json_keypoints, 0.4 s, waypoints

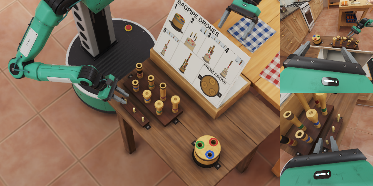R 485 -276 65, 64 37 -67, 50 -86 0, 26. L 693 153 380, 18 -89 -42, -96 -8 -25, 110. Camera 1273 -771 1952, -36 27 -89, 68 74 -5
{"right": {"points": [408.1, -320.5, 145.6, 473.3, -255.7, 65.1, 496.7, -295.7, 65.1]}, "left": {"points": [670.6, 260.1, 430.4, 629.9, 148.1, 363.9, 755.3, 158.5, 396.8]}}

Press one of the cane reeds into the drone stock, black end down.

{"right": {"points": [412.3, -319.0, 134.8, 476.5, -254.6, 53.2, 499.7, -294.4, 53.1]}, "left": {"points": [670.5, 259.9, 430.4, 629.9, 147.9, 363.9, 755.2, 158.3, 396.9]}}
